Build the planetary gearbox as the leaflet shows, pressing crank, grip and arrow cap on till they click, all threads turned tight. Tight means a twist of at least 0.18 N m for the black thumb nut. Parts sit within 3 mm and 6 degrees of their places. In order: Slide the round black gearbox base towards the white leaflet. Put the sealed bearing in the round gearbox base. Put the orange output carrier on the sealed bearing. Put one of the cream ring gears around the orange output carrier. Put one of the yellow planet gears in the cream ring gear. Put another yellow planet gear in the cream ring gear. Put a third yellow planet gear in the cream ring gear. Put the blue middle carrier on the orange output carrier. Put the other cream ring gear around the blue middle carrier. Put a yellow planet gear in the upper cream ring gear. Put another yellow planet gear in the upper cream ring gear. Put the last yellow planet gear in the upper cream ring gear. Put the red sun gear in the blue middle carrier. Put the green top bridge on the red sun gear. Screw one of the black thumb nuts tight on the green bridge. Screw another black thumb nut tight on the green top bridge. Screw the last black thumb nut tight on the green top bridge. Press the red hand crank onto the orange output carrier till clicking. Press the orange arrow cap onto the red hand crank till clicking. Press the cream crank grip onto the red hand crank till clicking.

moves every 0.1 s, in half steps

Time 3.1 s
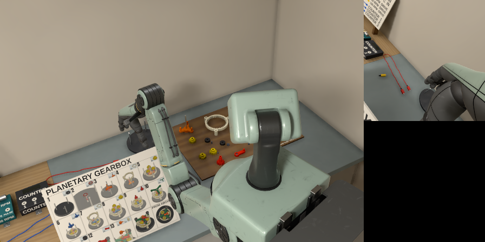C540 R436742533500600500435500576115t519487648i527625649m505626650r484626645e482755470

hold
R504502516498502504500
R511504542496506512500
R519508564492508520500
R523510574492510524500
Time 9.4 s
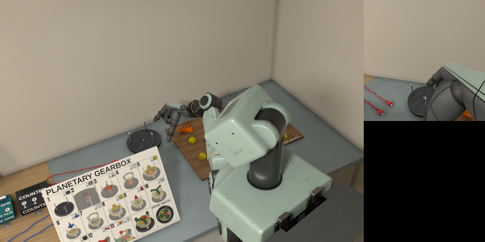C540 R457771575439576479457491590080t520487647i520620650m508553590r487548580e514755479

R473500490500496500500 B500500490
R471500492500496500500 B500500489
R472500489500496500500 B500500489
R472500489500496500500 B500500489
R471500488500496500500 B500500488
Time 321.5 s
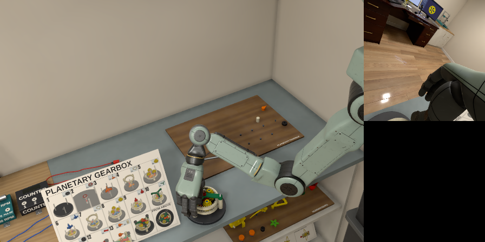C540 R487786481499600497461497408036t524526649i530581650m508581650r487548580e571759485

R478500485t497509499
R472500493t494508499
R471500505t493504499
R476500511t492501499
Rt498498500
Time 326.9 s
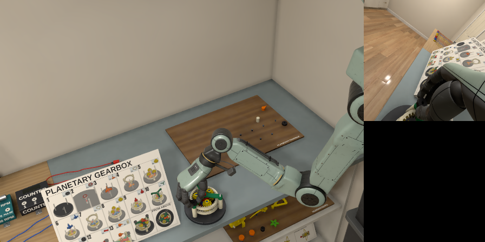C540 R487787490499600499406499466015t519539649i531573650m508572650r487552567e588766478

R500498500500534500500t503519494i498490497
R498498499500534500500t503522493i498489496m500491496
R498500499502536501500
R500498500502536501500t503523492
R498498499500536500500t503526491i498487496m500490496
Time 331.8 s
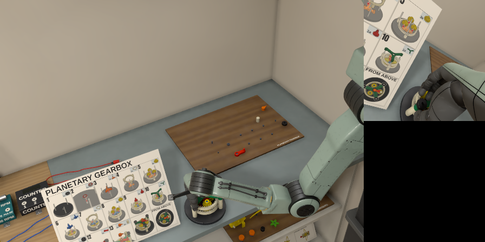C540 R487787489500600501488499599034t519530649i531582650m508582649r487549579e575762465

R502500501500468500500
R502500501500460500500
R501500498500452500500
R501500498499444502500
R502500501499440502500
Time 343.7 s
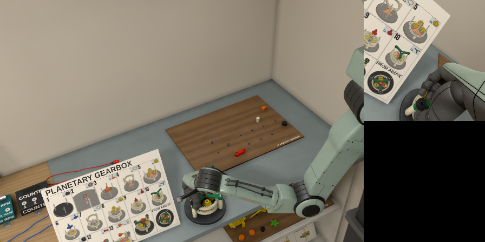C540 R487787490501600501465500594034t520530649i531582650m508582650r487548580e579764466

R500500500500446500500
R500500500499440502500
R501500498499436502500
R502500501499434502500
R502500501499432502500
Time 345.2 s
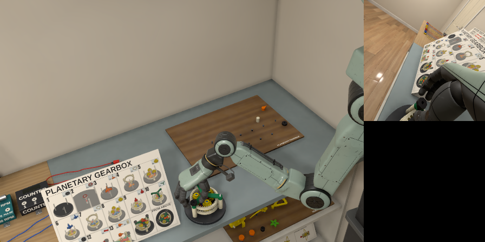C540 R487787490499600499402499480034t520530649i531582650m508582650r487548580e590766476

hold
R498500499501502498500
R497500498t500501500i500498500m500499500
Rt500505500i500495500m500495500
R499500502i500495500
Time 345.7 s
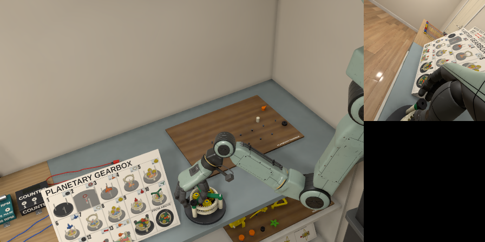C540 R487787489500600500402500481028t520532649i531579650m508579650r487548580e590766476

Rt500504500i500494500m500495500
R500500500t500504500i500494500m500495500
Ri500494500m500495500
Rt500501500i500494500m500495500
Rt500504499i499497499m500498499
Rt501514496i498494497m500495497r500500497
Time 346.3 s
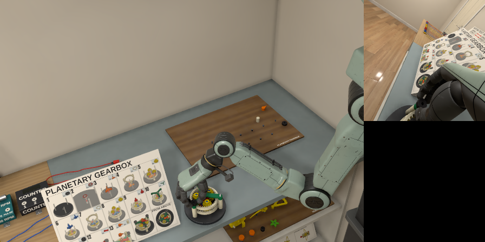C540 R487787489500600500402500481018t520535649i531572651m508574650r487548580e590766476

Rt502523493i498490496m500491496r500500496
Rt502525492i498488496m500489496
Rm499489495r500500497
Ri498487496m499488495r500500497
Rr500500497
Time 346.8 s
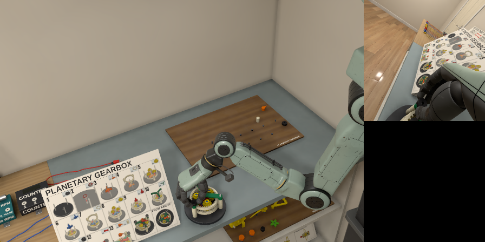C540 R487787489500600500402500481015t520538648i531571650m508573649r487548574e590766476

Rr500501497
R500500500502502501500r500501497
R500500500502514501500
R500498500500528500500t503524491r500501497
R500500500500534500500
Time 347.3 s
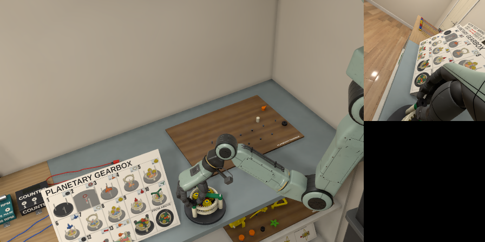C540 R487787489500600500400500492014t518538648i532570650m508572649r487550570e591767475

R500500500500536500500
R500498500500534500500t504524492r500502499
R500498500500534500500
R500500500502534501500
R500500500502534501500
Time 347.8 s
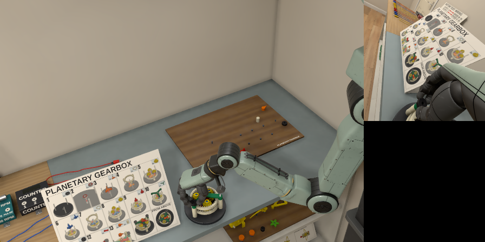C540 R487787489499600500403499525014t518538648i532570650m508572649r487552568e594767472

R500498500500536500500
R500498500500536500500
R500500500501534498500
R500498500501534498500t506524492
R500498500500534500500
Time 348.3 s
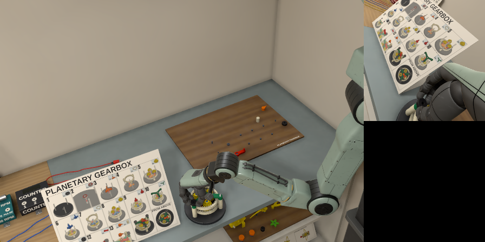C540 R487787489500600501417499556014t519538648i532571650m508572649r487552568e592767470

R500500500500534500500
R500498500500534500500
R498498499500534500500
R498500499501534498500
R500498500501532498500
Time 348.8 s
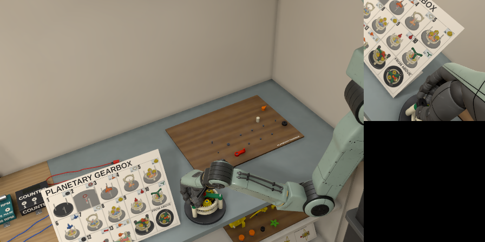C540 R487787489500600501440499580014t519538648i532571650m508572649r487552568e587766468

R500498500500520500500
Ri496487495
hold
hold
hold
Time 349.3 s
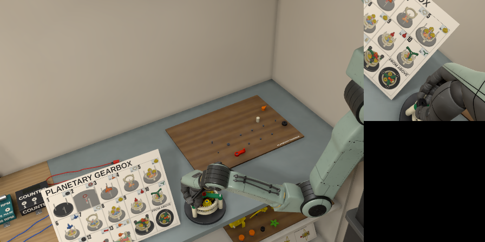C540 R487787489500600501448499585015t520538648i531571650m508572649r487552568e585765468

hold
hold
hold
hold
hold
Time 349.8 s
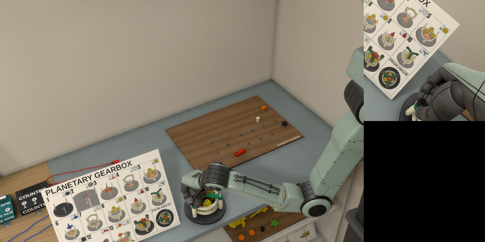C540 R487787489500600501448499585015t520538648i531571650m508572649r487552568e585765468

hold
hold
hold
hold
hold
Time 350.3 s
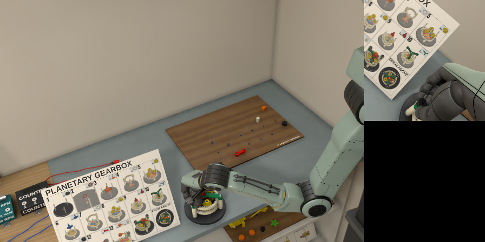C540 R487787489500600501447499585015t520538648i531571650m508572649r487552568e585765468

hold
hold
hold
R500500500500508500500
R500500500500516500500
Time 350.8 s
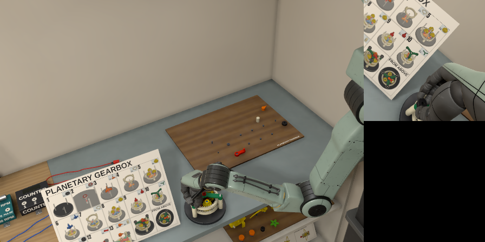C540 R487787489500600501450499586015t520538648i531571650m508572649r487552568e585765467

R500498500500520500500
R500498500500522500500
R500500500500528500500
R500498500501534498500
R498498499501536498500
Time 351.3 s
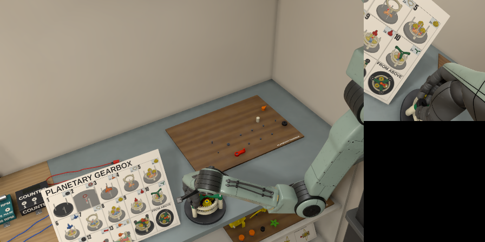C540 R487787489500600501472499596015t520538648i531571650m508572649r487552568e579763466

R498500499500534500500
R500498500500520500500
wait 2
Rt503518494i498490496m500493497
Rt501506499i499496499m500497499
Rt500499500i500501500m500501500
hold
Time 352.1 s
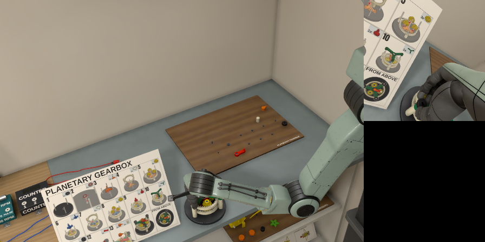C540 R487787489500600502488498599018t519536649i531573650m507574650r487552568e575762465

R500500500i500501500
Rt501500500m500501500
Rt501498500i500503500m500503500
Rt501493500i499509500m500507500r500498503
Rt500492500i499510500m501509500r500497507
Rt500496500i500506499m501505500r500497508
Ri501501499r500499507
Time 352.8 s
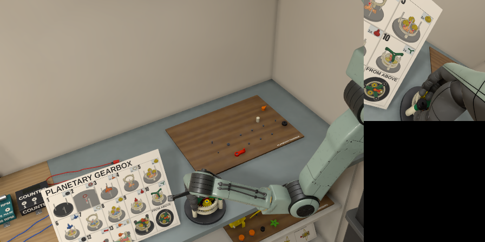C540 R487787489500600502488498599035t519529648i530583650m508583650r487549574e574762465

Rt500501500r500500505
Rr500500503
hold
hold
R502500501500486500500
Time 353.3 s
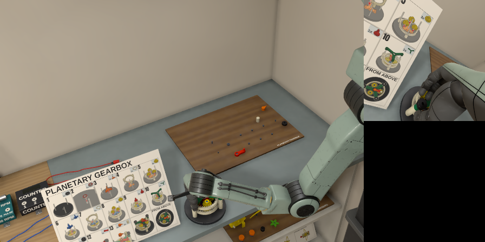C540 R487787489500600502486498599034t520530648i531582649m508583650r487549579e574762465

R502500501500470500500
R502498501500460500500
R501498498500452500500
R501500498499444502500
R502500501497440500500
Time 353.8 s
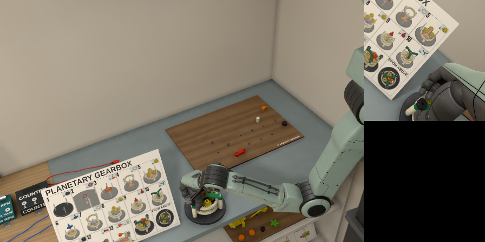C540 R487787489500600501444499583034t520530648i531582649m508583650r487549579e585765467

R502500501500434500500
R502500501500430500500
R502500501499430502500
R499500502499432502500
R500500500499432502500
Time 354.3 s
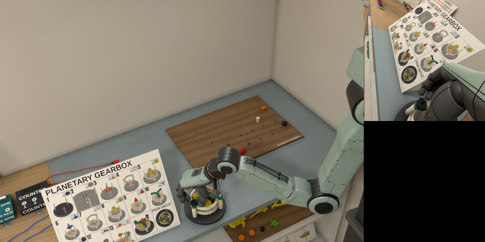C540 R487787489500600501405499531034t520530648i531582649m508583650r487549579e594767471

R502500501497430500500
R500500503498430499500
R499500502500430500500
R499500502498428499500
R500500503498428499500
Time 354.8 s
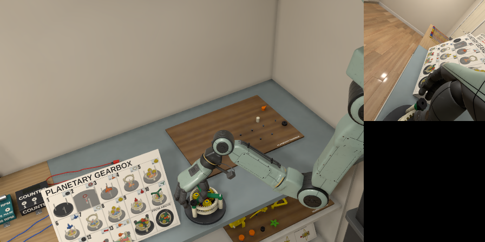C540 R487787490499600501407500464034t520530648i531582649m508583650r487549579e588766477

R500500503498430499500
R500500500498432499500
R500500500498438499500
R499500502498444499500
R499498502498450499500
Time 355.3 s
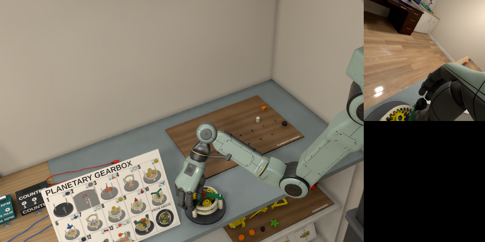C540 R487787490499600500443499418034t520530648i531582649m508583650r487549579e575761485

R500498500500458497500
R500500500501468498500
R500500500500484500500
hold
hold
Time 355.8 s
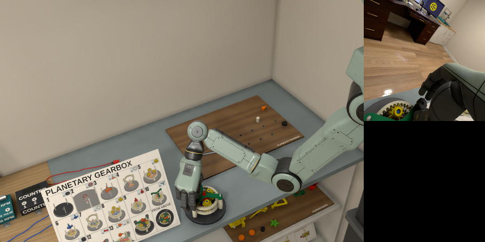C540 R487787490500600500461500408034t520530648i531582649m508583650r487549579e569757487

hold
Ri500501500m500499500
Rt500504500i500497500m500496500
Rm500495500
Rt500504500i500496500m500495500
Rt500504500i500496500m500495500
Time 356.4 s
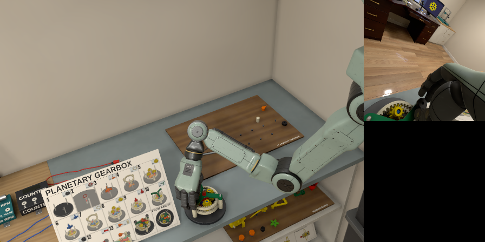C540 R487787490500600500460500408025t520534648i531579650m508577650r487549579e569757487

Rm500495500
Rt500503500i500496500m500495500
Rt500499500i500496500m500500499
Ri500496500m500501499
Ri500496500
Rt500507498i499498499m499496499
Rt501514497i498495498m499492498r500500497
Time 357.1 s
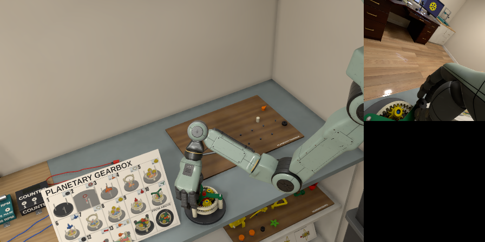C540 R487787490500600500460500408020t520535648i531573650m508575649r487549579e569757487

Rt501512497m500494498
Rt501513496i499494498m500493497r500500496
Rt501516496i499493498m500492497r500500497
Rr500500497
Rr500500497
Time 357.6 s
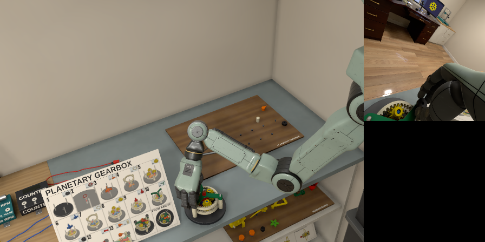C540 R487787490500600500460500408017t520537648i531573650m508574649r487549574e569758487

Rr500501497
R500500500500510500500r500501497
R499500502500526500500
R499500502500534500500t501516495i499492498m499491497r500501497
R500500500500536500500m499491496
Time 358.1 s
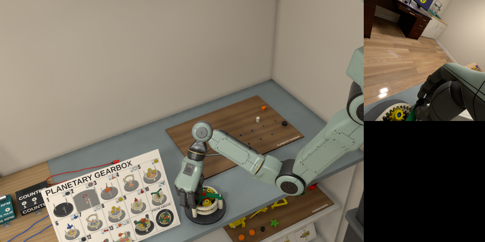C540 R487787490500600499446500416017t520538648i531573650m508574650r487550570e573759486

R500500500500536500500t501517494i499492497m499490496r500501498
R499500502499536502500t501515495i499493497m500491496r499501499
R499500502502536501500
R500498500502536501500t501517495i498493498m499490496
R500498500500536500500t501515495i498494498m499491496
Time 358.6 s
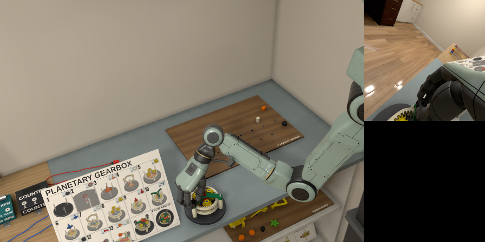C540 R487787490500600500420500440017t519538648i531573649m508574650r486551567e581763482

R499500502500536500500
R499500502502536501500t502516495i499493498
R500498503502536501500t502519495i499492498m500490496
R500498503500536500500t502521493i498491497m500489495
R499498502500536500500t503522493i498490497m499488495
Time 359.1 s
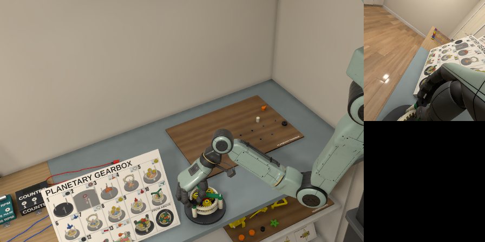C540 R487787490500600499404500471015t518538648i531572649m508573649r486551567e588766477

R499498502502536501500
R499498502502536501500
R499498502500536500500
R499498502500536500500
R499498502502536501500t506522492
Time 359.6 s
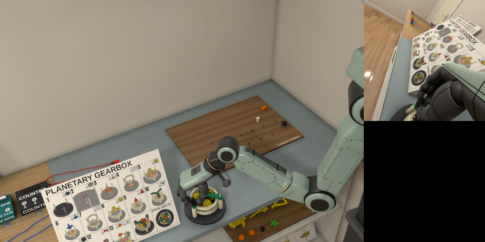C540 R487787490499600499400499505014t517539648i532571649m507572649r486551567e593767473

R499498502503536500500
R499498502501526498500
R499498502500510500500
hold
hold
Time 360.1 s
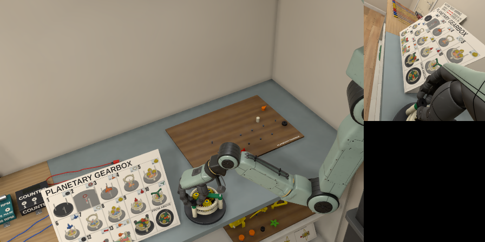C540 R487787489499600500403499523014t517539648i532571649m507572649r486551567e594767472

R499498502501512498500
R499498502501522498500
R499498502500524500500t508522493i497491496
R500498503500526500500
R500498503500526500500
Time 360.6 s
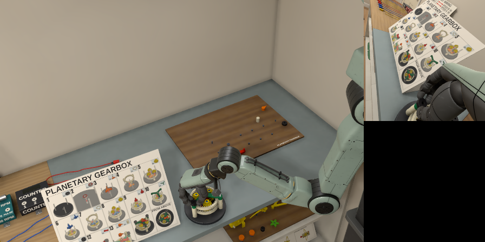C540 R487787489499600500408499539014t517539648i531572649m507572649r486551567e594767471

R499498502501524498500
R499498502501516498500
hold
R500498503
hold
R500498503500502500500
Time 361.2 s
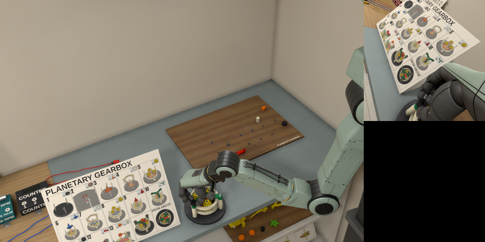C540 R487787489499600501413499550014t517539648i531571649m507572649r486551567e593767470

R500498503500512500500
R500498503500522500500t509523492
R500498503501526498500
R500498503501528498500
R500498503500528500500
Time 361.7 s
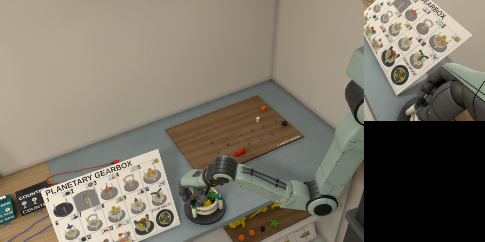C540 R487787489499600501425499567014t517539648i531571649m507572649r486551567e591767469

R500498503500526500500
R500498503501518498500
hold
hold
R502500501500500500500t510523492m500489495
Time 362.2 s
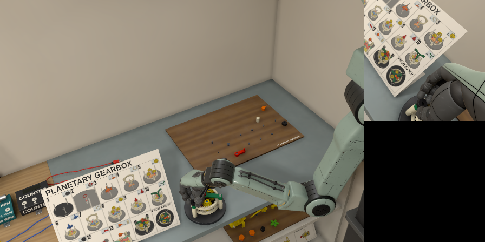C540 R487787489499600501432499574014t517539648i531571649m507572649r486551567e589766469

hold
hold
hold
R500500500500500500500
hold
hold
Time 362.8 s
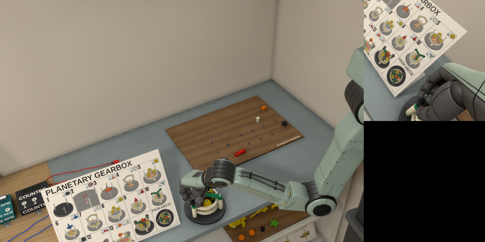C540 R487787489499600501431498573014t518539648i531571649m507572649r486551567e590767469

hold
Rt510522493
Rt505510497i499496499m500494498
Rt499500500i500501500m500499500
Rt500499500m500501500
Ri500501500
Rt501500500i500501500m500501500
Rt501499500i500501500m500501500
Rt501495500i500506500m500506500r500499501
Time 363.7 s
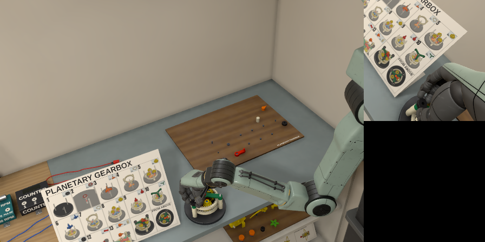C540 R487787489499600501432498573019t517536648i532574649m507575650r486551567e590766469

Rt502493500i499509500m500509500r500498506
Rt502495500m501507500r501497508
Rm501502500r501498508
Ri500501501r500500506
Ri500500501r500500504
